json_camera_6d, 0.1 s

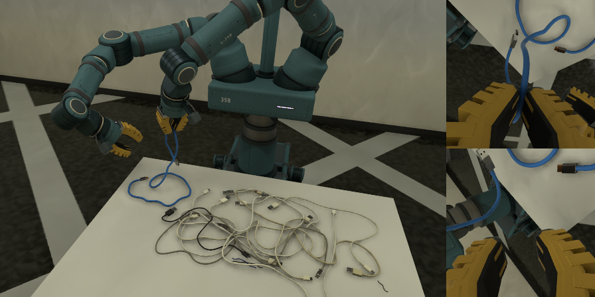R -270 -14 961, 61 38 69, -63 77 13, 30. L -141 -61 892, -20 66 72, -85 25 -46, 2. Camera 611, 3 -84 -53
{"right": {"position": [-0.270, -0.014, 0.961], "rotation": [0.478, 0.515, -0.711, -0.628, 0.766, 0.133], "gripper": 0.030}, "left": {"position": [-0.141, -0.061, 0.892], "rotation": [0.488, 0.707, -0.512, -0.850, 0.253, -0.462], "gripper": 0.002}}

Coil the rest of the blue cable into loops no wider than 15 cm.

{"right": {"position": [-0.265, -0.016, 0.966], "rotation": [0.522, 0.472, -0.710, -0.577, 0.809, 0.114], "gripper": 0.028}, "left": {"position": [-0.141, -0.061, 0.893], "rotation": [0.488, 0.707, -0.512, -0.850, 0.253, -0.462], "gripper": 0.003}}
